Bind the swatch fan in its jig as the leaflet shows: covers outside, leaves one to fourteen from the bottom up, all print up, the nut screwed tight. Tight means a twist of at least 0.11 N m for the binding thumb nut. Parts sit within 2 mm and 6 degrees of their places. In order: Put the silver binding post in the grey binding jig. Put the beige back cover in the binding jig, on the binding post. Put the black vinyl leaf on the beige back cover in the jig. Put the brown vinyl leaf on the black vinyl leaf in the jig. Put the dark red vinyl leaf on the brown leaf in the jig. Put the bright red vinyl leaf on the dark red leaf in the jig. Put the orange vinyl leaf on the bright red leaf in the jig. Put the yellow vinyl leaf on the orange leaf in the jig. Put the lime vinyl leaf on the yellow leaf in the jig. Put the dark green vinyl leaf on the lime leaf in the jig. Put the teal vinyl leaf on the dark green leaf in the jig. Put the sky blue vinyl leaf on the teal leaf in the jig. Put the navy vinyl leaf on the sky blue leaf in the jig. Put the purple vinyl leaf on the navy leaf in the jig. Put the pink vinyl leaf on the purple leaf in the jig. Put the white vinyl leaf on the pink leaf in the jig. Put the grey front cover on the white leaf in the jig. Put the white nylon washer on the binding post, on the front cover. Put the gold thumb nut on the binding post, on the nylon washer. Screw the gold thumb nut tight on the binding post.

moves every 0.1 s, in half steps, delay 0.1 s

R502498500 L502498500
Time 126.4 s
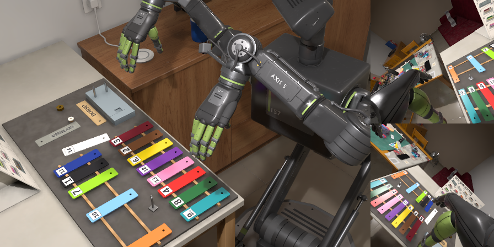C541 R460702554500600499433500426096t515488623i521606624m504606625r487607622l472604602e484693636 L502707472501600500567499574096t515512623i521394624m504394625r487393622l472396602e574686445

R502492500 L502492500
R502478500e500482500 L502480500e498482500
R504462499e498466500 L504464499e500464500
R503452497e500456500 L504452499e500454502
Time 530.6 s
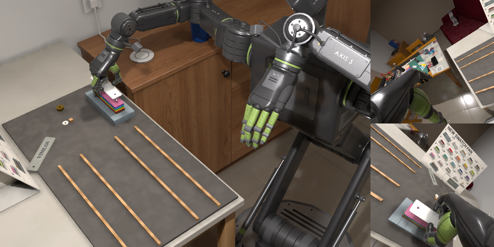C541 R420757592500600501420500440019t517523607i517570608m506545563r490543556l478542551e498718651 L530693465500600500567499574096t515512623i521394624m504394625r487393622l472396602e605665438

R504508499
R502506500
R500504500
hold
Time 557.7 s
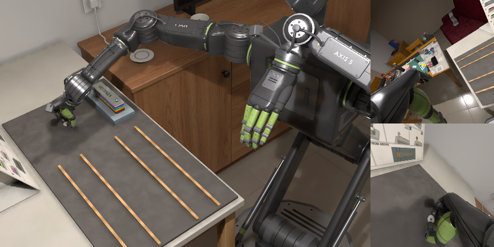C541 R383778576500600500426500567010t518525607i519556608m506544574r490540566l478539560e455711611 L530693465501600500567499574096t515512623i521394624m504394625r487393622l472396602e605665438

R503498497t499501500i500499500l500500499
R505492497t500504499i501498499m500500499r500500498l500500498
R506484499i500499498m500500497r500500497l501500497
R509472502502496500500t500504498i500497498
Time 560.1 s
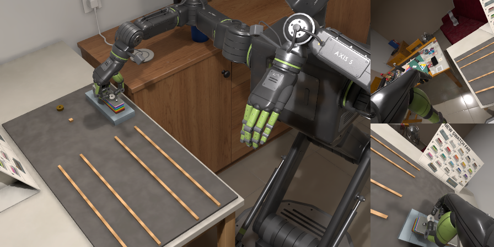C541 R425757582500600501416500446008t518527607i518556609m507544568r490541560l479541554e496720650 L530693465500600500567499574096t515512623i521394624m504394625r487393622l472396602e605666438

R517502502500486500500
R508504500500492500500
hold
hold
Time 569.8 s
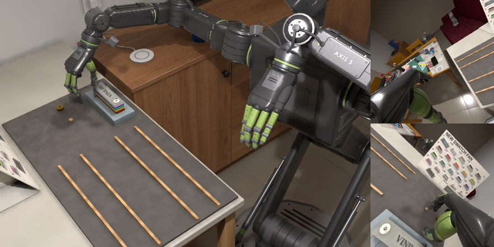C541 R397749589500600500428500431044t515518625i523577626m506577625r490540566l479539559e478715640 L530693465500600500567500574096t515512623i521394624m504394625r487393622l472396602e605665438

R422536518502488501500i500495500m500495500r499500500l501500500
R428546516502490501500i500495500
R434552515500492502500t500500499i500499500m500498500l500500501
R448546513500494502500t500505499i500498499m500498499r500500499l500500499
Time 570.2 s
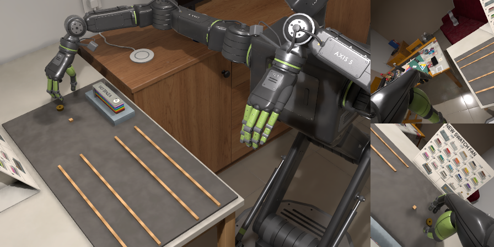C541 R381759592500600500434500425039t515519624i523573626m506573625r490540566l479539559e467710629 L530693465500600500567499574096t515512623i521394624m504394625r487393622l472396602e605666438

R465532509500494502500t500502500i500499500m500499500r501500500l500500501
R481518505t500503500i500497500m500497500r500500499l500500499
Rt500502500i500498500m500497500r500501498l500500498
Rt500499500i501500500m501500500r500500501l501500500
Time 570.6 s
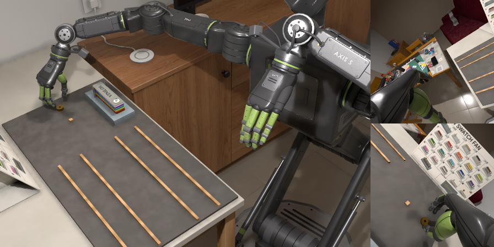C541 R375764593500600500436500423034t515522624i523571625m506571625r490540565l478539559e462710623 L530693465501600500567499574096t515512623i521394624m504394625r487393622l472396602e605666438

Rt500499500i500501500m500501500r500500501l501500501
hold
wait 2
R504496501
hold
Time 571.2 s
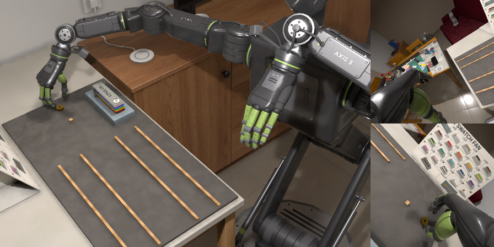C541 R375764594499600500436500423036t515521624i523572625m506572625r490540566l479539559e463710623 L530693465501600500567499574096t515512623i521394624m504394625r487393622l472396602e605666438

hold
R504498499
hold
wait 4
R502504501
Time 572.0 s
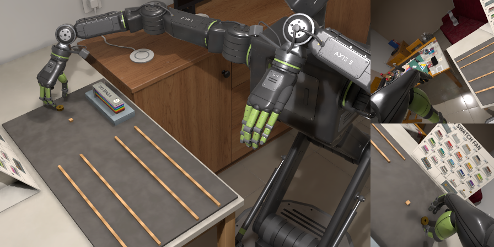C541 R375764594499600500436500423036t515521624i523572625m506572625r490540566l479539559e463710624 L530693465501600500567499574096t515512623i521394624m504394625r487393622l472396602e605666438

R500512502500498498500
R500522502500496498500
R500526502500496500500
R500524502500498500500
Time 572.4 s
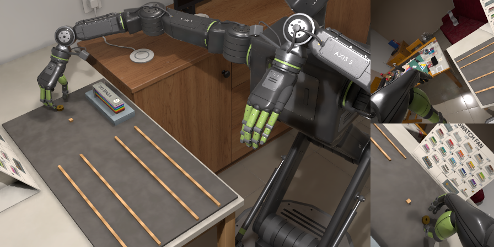C541 R375768594500600500437500422036t515521624i523572625m506572625r490540566l479539559e461710621 L530693465501600500567499574096t515512623i521394624m504394625r487393622l472396602e605666438

R502518501
R502512500
R504508499
R504502499
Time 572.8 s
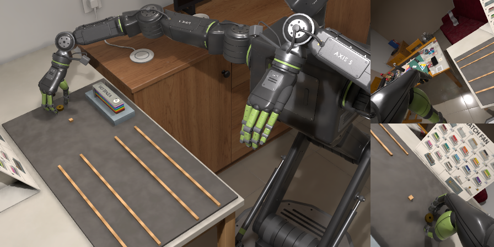C541 R375773594501600500437500422036t515521624i523572625m506572625r490540566l479539559e460711620 L530693465501600500567499574096t515512623i521394624m504394625r487393622l472396602e605666438

hold
hold
Rt500504500i500495500m500495500
hold
Rm500495500
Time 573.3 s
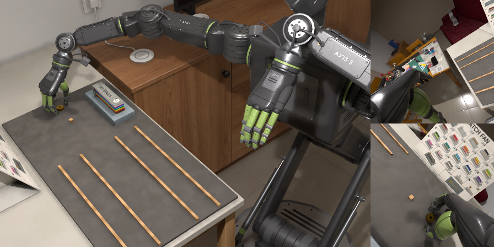C541 R375773594500600500437500422030t515524624i523569625m506569625r490540566l479539559e460711620 L530693465501600500567499574096t515512623i521394624m504394625r487393622l472396602e605666438

Rt500503500i500495500m500495500
Rt500503500i500495500m500495500
Ri500495500m500495500
Rt500503500i500495500m500495500
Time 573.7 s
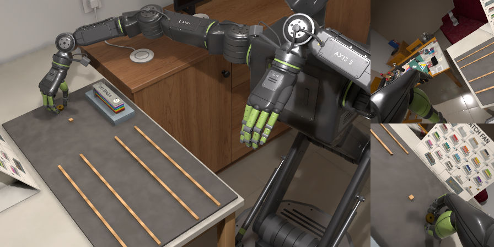C541 R375773594500600500437500422022t515527624i524565625m506564625r490540566l479539559e460711620 L530693465501600500567499574096t515512623i521394624m504394625r487393622l472396602e605666438

Rt500503500i500495500m500495500
Rt500499501i500494500m500499500
Rt500502500i500498499m500498499
Rt500508498i499497498m500496498r500500499l500500499
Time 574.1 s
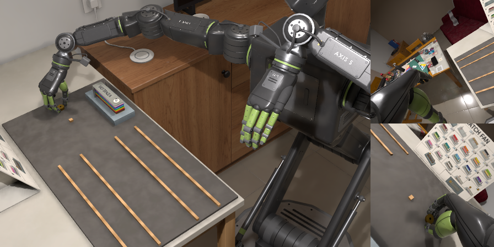C541 R375773594500600500437500422020t515526625i524561626m506561626r490540566l479539559e460711620 L530693465501600500567499574096t515512623i521394624m504394625r487393622l472396602e605666438

Rt501514496i499495498m500494497r500500497l500500497
Rt501511497i499496499m500496498
Rt501511497i499494498m500495498r500500497
Ri499494498r500500497l501501498
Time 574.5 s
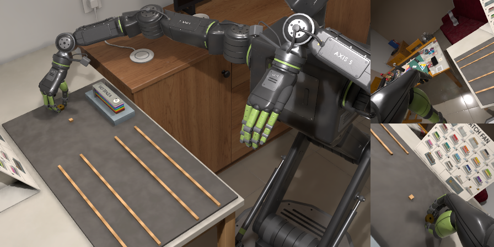C541 R375773594500600500437500422017t515529624i524561625m506560625r490540563l479539557e460711620 L530693465501600500567499574096t515512623i521394624m504394625r487393622l472396602e605666438

Rl501501498
Rr500500497l501501498
Rt501511497r500500497l500500498
Rl500500498
Rr500501497l500500498
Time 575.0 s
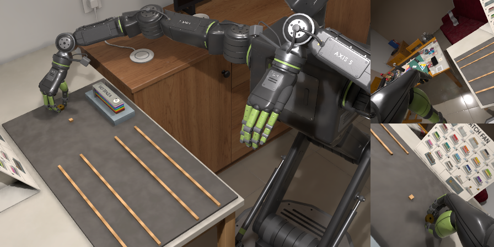C541 R375773594500600500437500422017t515529624i524561625m506560625r490540559l479540554e460711620 L530693465501600500567499574096t515512623i521394624m504394625r487393622l472396602e605666438

hold
R502494500
R502492500r500501499l500501499
R508484498
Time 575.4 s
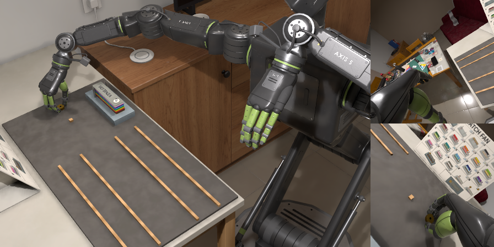C541 R375773594500600500437500422017t515529624i524561625m506560625r490541557l479541552e460711620 L530693465501600500567499574096t515512623i521394624m504394625r487393622l472396602e605666438

R516472496
R533462494500498502500r499501499l500501499
R559458489
R580458484
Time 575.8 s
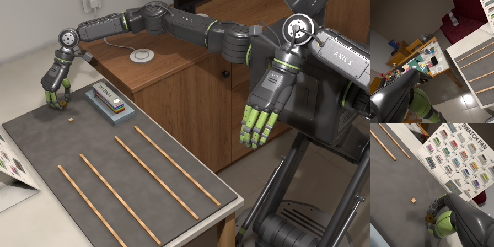C541 R382766593500600500438500421017t515529624i524561625m506560625r490542556l478542551e467711629 L530693465501600500567499574096t515512623i521394624m504394625r487393622l472396602e605666438

R592460481498498500500t501513497i499493498m500493498r500501500
R598464479t502514496i499492498e564520558
R602466479500498498500e562524548
R601468477m499493497
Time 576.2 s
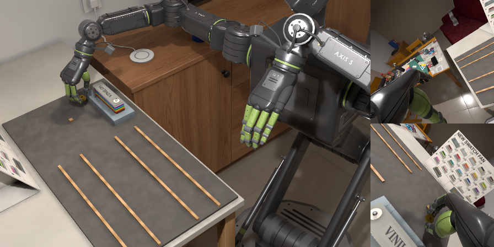C541 R399759589499600500439499421016t516529624i524561625m507560626r490543556l478542551e478714640 L530693465501600500567499574096t515512623i521394624m504394625r487393622l472396602e605666438

R601468477500496498500
R596474480
R586480480
R564488484499498496500
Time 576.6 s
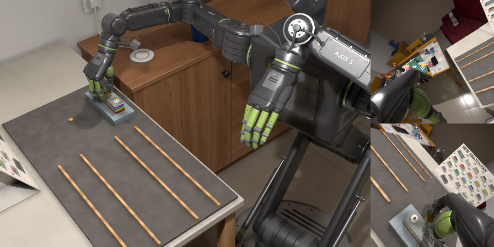C541 R422753584499600500440500420016t516529624i524561626m506559625r490543556l478542551e494717650 L530693465501600500567499574096t515512623i521394624m504394625r487393622l472396602e605665438

R537498491
R516502496500498498500t500512497i498493498m500495498
R505502497t500510498i498494498m500496498
hold
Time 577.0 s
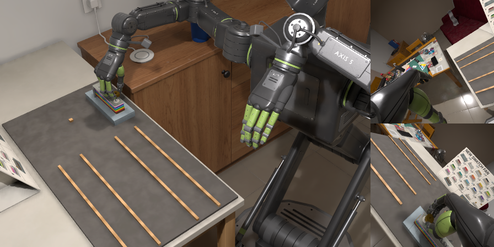C541 R427753583500600500441500419017t516529624i524561626m506559626r490543556l478542551e496717651 L530693465501600500567499574096t515512623i521394624m504394625r487393622l472396602e605665438

Ri499494498
hold
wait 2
R500498498
hold
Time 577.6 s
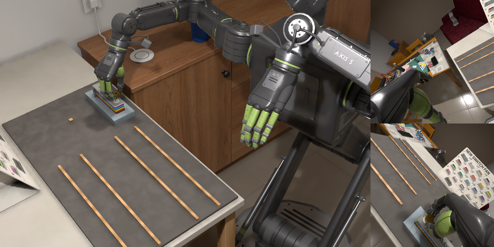C541 R427753583500600500441500419017t516528624i524561626m506560625r490543556l478542551e496717651 L530693465500600500567499574096t515512623i521394624m504394625r487393622l472396602e605665438

hold
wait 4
R500500500
R498504499
R500506498
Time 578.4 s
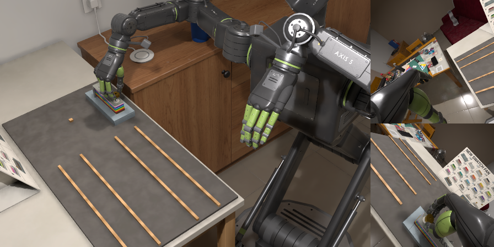C541 R427754583500600500441500419017t516528624i524561626m506560625r490543556l478542551e496717651 L530693465500600500567499574096t515512623i521394624m504394625r487393622l472396602e605665438

R502504500
R502504500
R501506498e502508501
R501506498
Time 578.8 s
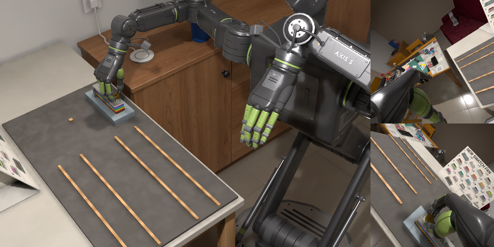C541 R427755583500600500441500419017t516529624i524561626m506560625r490543556l478542551e496718651 L530693465500600500567499574096t515512623i521394624m504394625r487393622l472396602e605666438

R502506500
hold
hold
Rt500513496i499494498
Rm500495498
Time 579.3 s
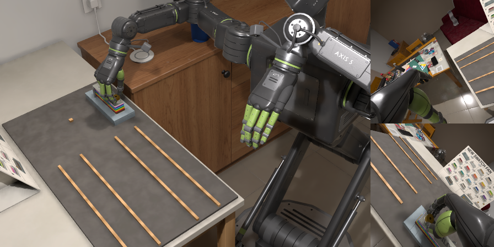C541 R427756583500600500441500419017t516529624i524561626m506560625r490543556l478542551e496718651 L530693465500600500567499574096t515512623i521394624m504394625r487393622l472396602e605666438

Ri499493498
Rt501513496m500494498
Rt501514496i498492498
hold
R500500498500502500500
R500500498500512500500
R502498500500524500500
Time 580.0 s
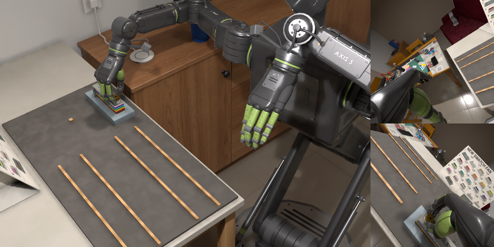C541 R427756583500600500440500420016t515529624i524561626m506560626r490543556l478542551e496718651 L530693465500600500567499574096t515512623i521394624m504394625r487393622l472396602e605666438

R502498500500544502500
R501500498500564502500e507498502
R501498498500580500500e493508496
R500498498500588500500
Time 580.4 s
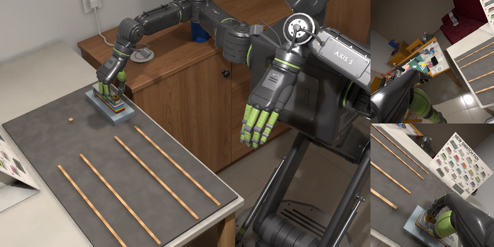C541 R427756583500600500418500442016t515529624i524562626m506560626r490543556l478542551e498717652 L530693465500600500567499574096t515512623i521394624m504394625r487393622l472396602e605666438

R500498498500594502500
R501498496500598502500
R501498496500590502500e431486462
R501498496500578502500
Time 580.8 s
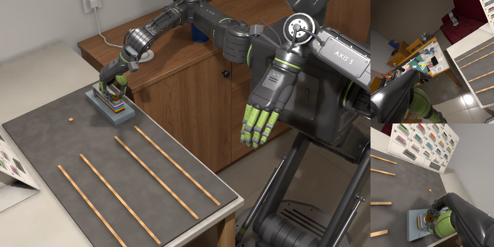C541 R427757583500600499401500516016t514529624i524561626m506560626r490543556l478542551e486715646 L530693465500600500567499574096t515512623i521394624m504394625r487393622l472396602e605666438

R501496498502560500500
R501498498502540500500
R501498498500520500500
hold
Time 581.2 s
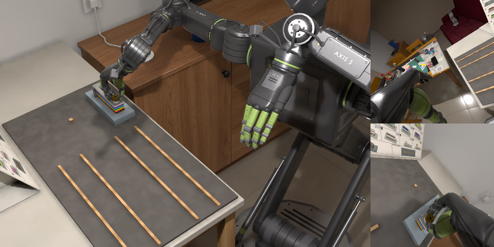C541 R427757583499600500414499551016t514530624i524561626m506560626r490543556l478542551e479713641 L530693465501600500567499574096t515512623i521394624m504394625r487393622l472396602e605666438

hold
hold
Rt504514496m500493497
hold
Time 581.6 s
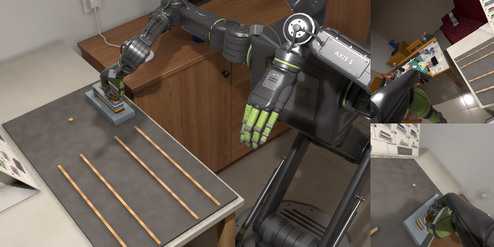C541 R427757583500600500415500553016t514530624i524561626m506560626r490543556l478542551e478713640 L530693465500600500567499574096t515512623i521394624m504394625r487393622l472396602e605666438

hold
Rt501507499i499496499m500497499
Rt499500500i500499500m499500500
Rt499498500i500502500m500502500
